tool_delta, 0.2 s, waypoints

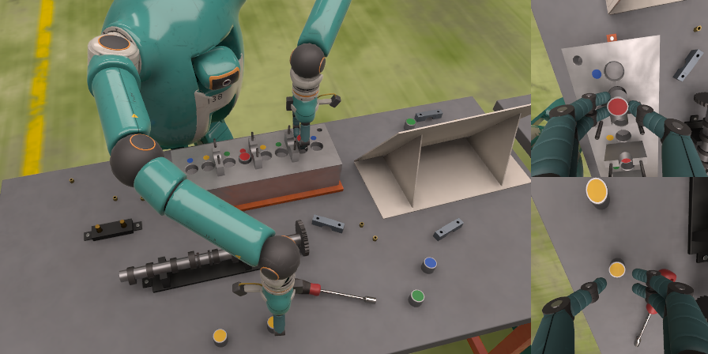R 14 922 379, 0 100 1, -7 -1 100, 35, tips 0 -26 145, 12 25 147, -12 25 147. L 82 850 799, 0 100 -1, 6 -1 -100, 23, tips 0 20 144, 12 -20 146, -12 -20 146. Base. Camera 991, -1 78 62, 100 1 0

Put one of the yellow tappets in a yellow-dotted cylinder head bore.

R500496506501500499500t500500500i500499500m500500500 L500500500500500500486t500492497i500507498m500505499 B499500500
